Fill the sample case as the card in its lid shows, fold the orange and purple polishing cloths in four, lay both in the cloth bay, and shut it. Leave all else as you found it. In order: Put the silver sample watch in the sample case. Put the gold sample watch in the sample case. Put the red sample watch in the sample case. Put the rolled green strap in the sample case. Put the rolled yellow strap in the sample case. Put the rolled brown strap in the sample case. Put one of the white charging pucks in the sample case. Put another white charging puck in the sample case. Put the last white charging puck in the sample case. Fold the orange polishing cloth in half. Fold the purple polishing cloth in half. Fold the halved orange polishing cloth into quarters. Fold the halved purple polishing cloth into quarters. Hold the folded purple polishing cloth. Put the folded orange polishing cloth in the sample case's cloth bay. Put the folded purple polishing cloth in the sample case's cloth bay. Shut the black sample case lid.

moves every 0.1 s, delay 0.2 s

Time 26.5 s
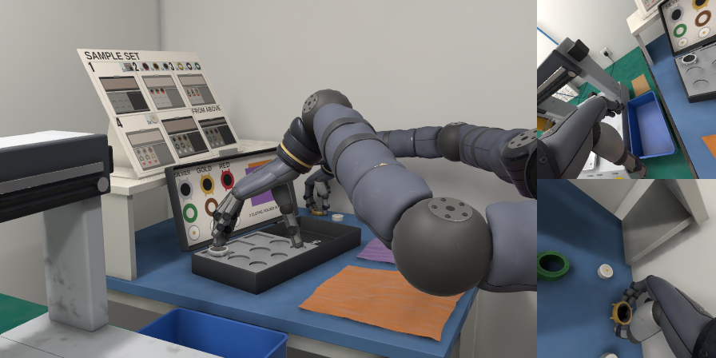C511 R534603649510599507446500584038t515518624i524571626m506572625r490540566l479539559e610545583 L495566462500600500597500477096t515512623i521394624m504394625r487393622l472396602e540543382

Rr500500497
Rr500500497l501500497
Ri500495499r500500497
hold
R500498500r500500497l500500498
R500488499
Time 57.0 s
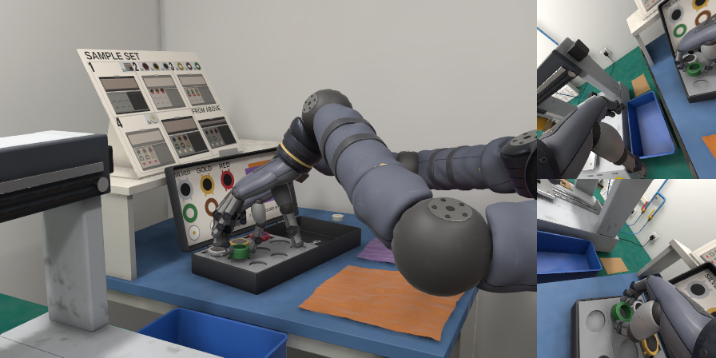C511 R484589523492600498403491479032t515522624i524569625m506571625r490543556l478542551e578560570 L495566462500600500597500477096t515512623i521394624m504394625r487393622l472396602e540543382

R502499500496500505500
R503500500496500504500
R502502500
R500503500
R499503500
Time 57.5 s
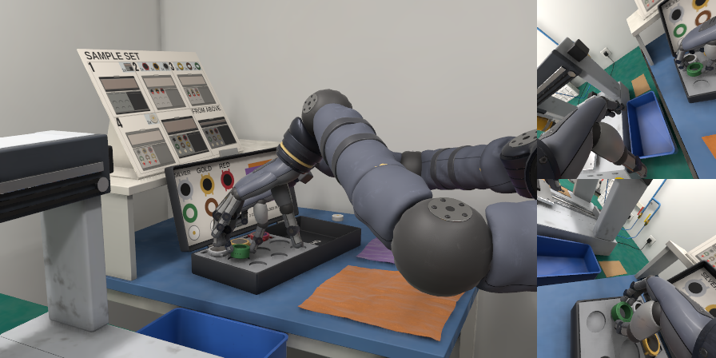C511 R484589523486599493403485480032t516522624i524569625m506570625r490543556l478542551e582560572 L495566462500600500597500477096t515512623i521394624m504394625r487393622l472396602e540543382

hold
hold
R501500499
hold
hold
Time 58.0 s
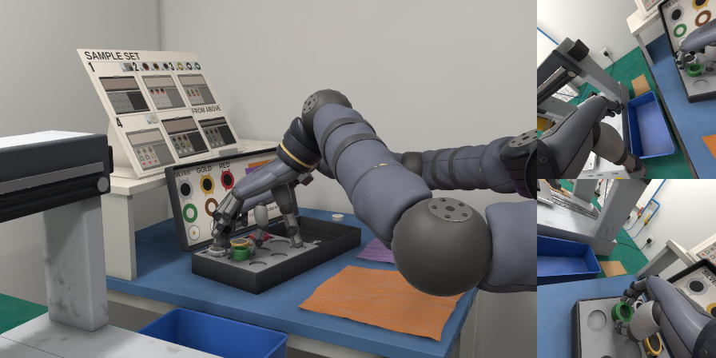C511 R484590523487599493403485480032t516522624i524569625m506570625r490543556l478542551e582561572 L495566462500600500597500477096t515512623i521394624m504394625r487393622l472396602e540543382

hold
R500500500
R500501500
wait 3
Rt500505499i500498500m500497499
Rt500501500i500499500m500499500
Rt500498500i500501500m500501500
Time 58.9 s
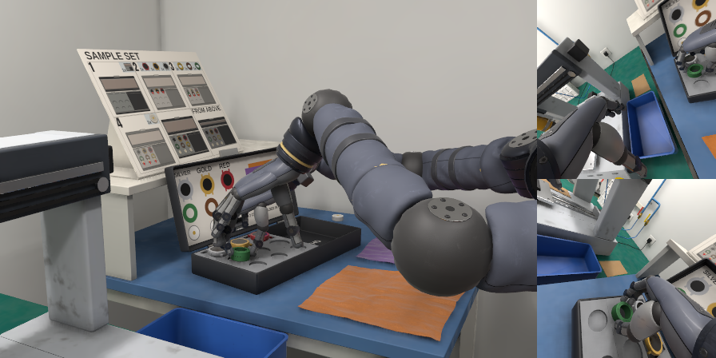C511 R484591523487599493403486480033t516522624i524569625m506571625r490543556l478542551e582561572 L495566462500600500597500477096t515512623i521394624m504394625r487393622l472396602e540543382

Rt500497500i500503500m500503500
Rt500497500i500504500m500504500
Rt500495500i500507500m500506500r500499502l500499501
Rt500496500r500500504l501497503
Rt500498500r500499504l501498505
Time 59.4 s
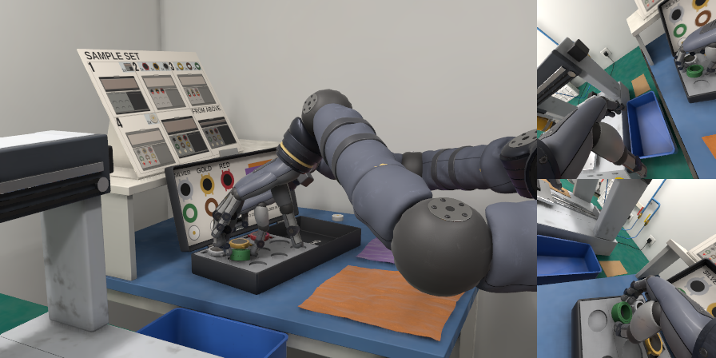C511 R484591523487599493403486480042t515517624i524574625m506576625r490543556l478541551e582561572 L495566462500600500597500477096t515512623i521394624m504394625r487393622l472396602e540543382

Rr500497504
Ri500501500r500497504l500500502
Rr500499505l500501503
hold
Rr500500502l500500502
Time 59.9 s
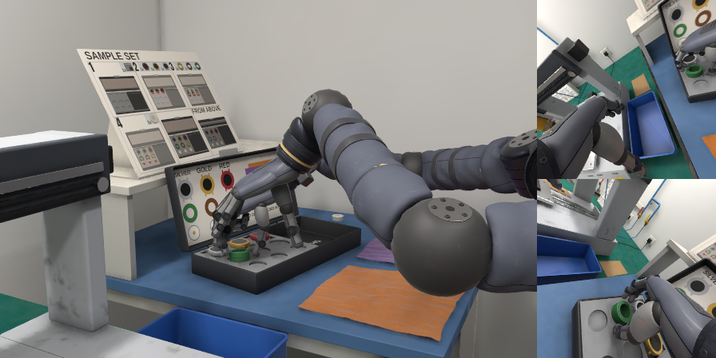C511 R484591523487599493403486480048t515515624i524578625m506578625r490540564l478539557e582561572 L495566462500600500597500477096t515512623i521394624m504394625r487393622l472396602e540543382

Rr500500501l500500501
hold
R500500500499500498500l501500501
R499500500498500494500
R498500500498499492500t500499500i500501500
R498501500497499491500
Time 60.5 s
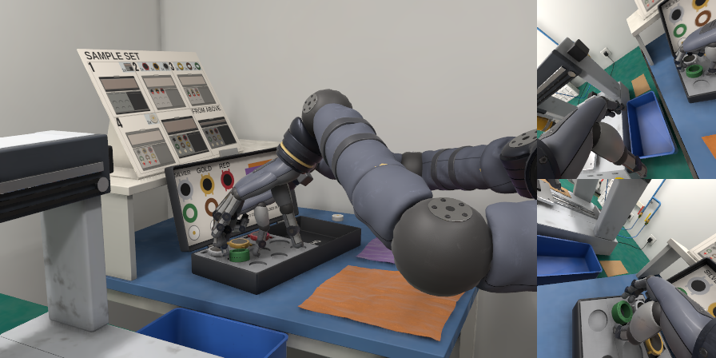C511 R484591523490599492403489480048t515515624i524578625m506578625r490540566l479539559e580561571 L495566462500600500597500477096t515512623i521394624m504394625r487393622l472396602e540543382

R498500500497499491500m500501500
R498500501497500491500
R499500501498500493500
hold
R500500500
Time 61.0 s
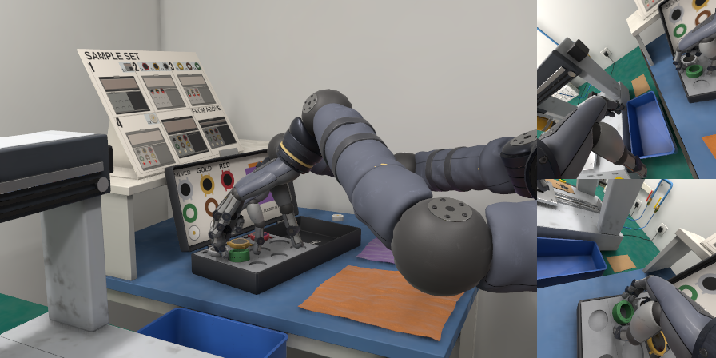C511 R484591523506599487402503479049t515515624i524579625m506579625r490540566l479539559e575561568 L495566462500600500597500477096t515512623i521394624m504394625r487393622l472396602e540543382

R500500499500500500500
hold
Rt500505500i500495500m500495500
hold
Rt500505500i500495500m500495500
Rt500504500i500495500m500499500
Rt500504500i500495500m500501500
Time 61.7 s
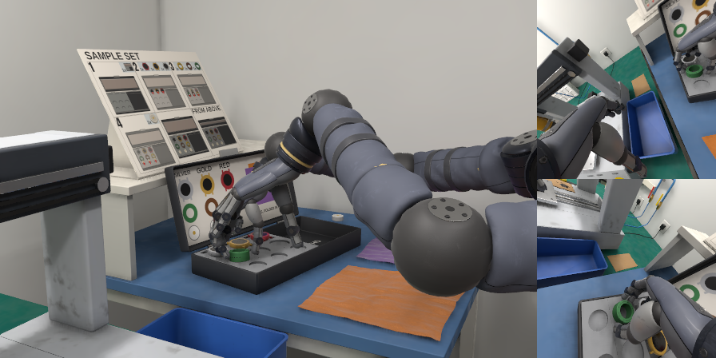C511 R484591523507599487402504479041t515519625i524575625m506575625r490540566l479539559e574561568 L495566462500600500597500477096t515512623i521394624m504394625r487393622l472396602e540543382

Rt500504500i500495500m500501500
Rt500501500i499499500m500499500
Rt500504499i499498499m500497499r500500498l500500499
Rr500500497l500500497
Rt500505499i500497499m500497499r500500497
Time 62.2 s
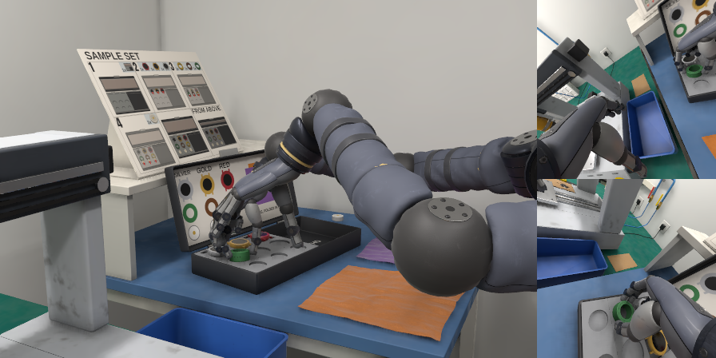C511 R484591523507599487402504479037t515521625i524571626m506575625r490540566l479539559e574561568 L495566462500600500597500477096t515512623i521394624m504394625r487393622l472396602e540543382

Rm500497500r500500497l500500498
R500499500r500501498l500501498
Ri499497500r500501498
Rt501505499r500501498
hold
